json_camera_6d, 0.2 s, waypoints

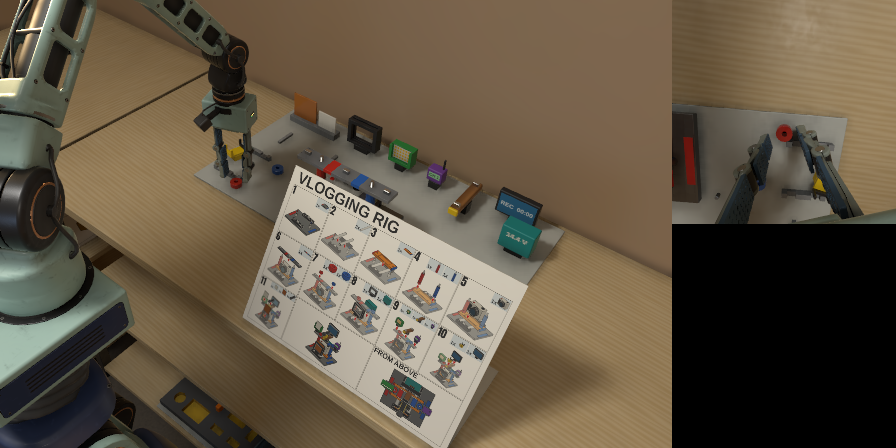R -220 -119 1358, -4 73 68, -96 -23 19, 41. Base. Camera 912, 5 -73 -69
{"arm": {"position": [-0.220, -0.119, 1.358], "rotation": [-0.293, 0.642, -0.708, -0.955, -0.230, 0.187], "gripper": 0.041}, "base": [0.000, 0.000, 0.000]}

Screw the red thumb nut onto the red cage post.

{"arm": {"position": [-0.220, -0.116, 1.361], "rotation": [-0.295, 0.643, -0.706, -0.955, -0.231, 0.188], "gripper": 0.041}, "base": [0.000, 0.000, 0.000]}
